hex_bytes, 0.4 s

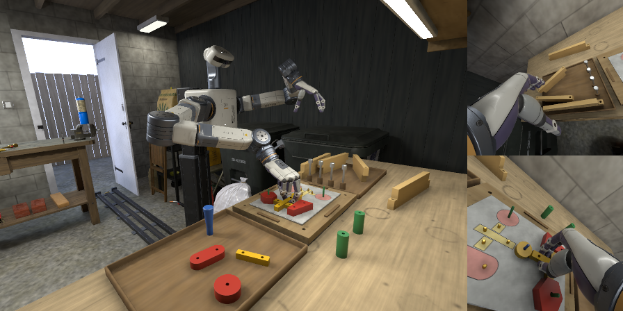R 176 335 711, 7 99 -7, 67 -10 -74, 10, tips 15 31 124, 23 56 126, 6 57 125, -10 43 56, -22 42 51. L 351 69 1112, 0 100 0, -90 0 44, 96, tips 15 12 123, 21 -106 124, 4 -106 125, -13 -107 122, -28 -104 102. Base. Camera 384, -1 24 97, 100 4 0

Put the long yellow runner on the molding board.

8038027E781E809800D5C7DD6B78648148BF83880889D838800800800800800800800800800800800800000800800800800800800800800800800800800800800800800800800
